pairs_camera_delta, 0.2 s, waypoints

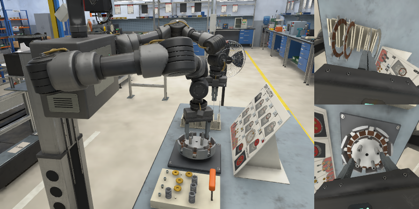R 168 130 966, 2 94 35, -99 7 -13, 74. L 305 -32 1225, 2 93 36, 97 7 -24, 1. Base. Camera 575, -2 -93 -36

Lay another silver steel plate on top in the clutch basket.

R: position x=+0 y=-43 z=-11 rotation rx=+6.4 ry=-0.2 rz=+0.8 | L: position x=-7 y=-32 z=-36 rotation rx=+0.0 ry=+0.0 rz=+0.0 grip=-1 | base forward=+0 left=+0 turn_left=+0.0
